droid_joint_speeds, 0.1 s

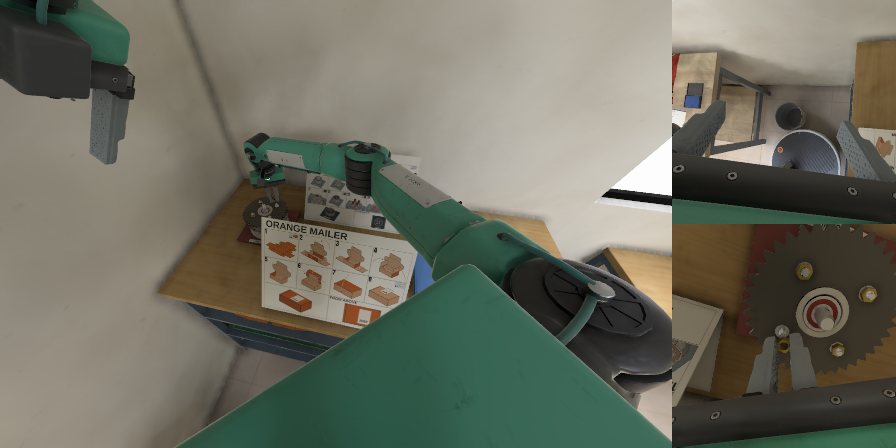R joints 79 12 -89 42 -97 81 -136, 787 -150 139, 0 -1 -100, 23 97 -1, 12. L joints 151 15 -105 107 134 -115 -66, 379 102 618, 10 58 -81, 64 -66 -40, 110. Torso joints 807. Base. Head -30 49. Camera 125 -38 715, 57 -33 -75, -50 -87 0

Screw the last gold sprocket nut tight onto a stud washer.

[-0.02, -0.06, 0.00, -0.12, 0.00, -0.02, -0.05, 0.94, 0.00, 0.02, 0.00, 0.02, -0.01, 0.00, 0.00, 0.00, 0.001, 0.000, 0.000, 0.00, 0.00, 0.00]
